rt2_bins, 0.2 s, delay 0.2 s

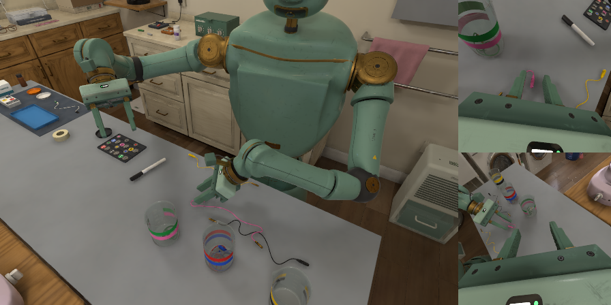R 519 -324 217, 51 58 -64, 75 -66 0, 60. L 494 -122 34, 21 -68 -70, -96 -30 1, 34. Camera 905 130 593, -70 -28 -65, -38 93 0

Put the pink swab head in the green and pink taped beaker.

0 128 128 128 128 128 128 116 128 128 124 128 128 128 225
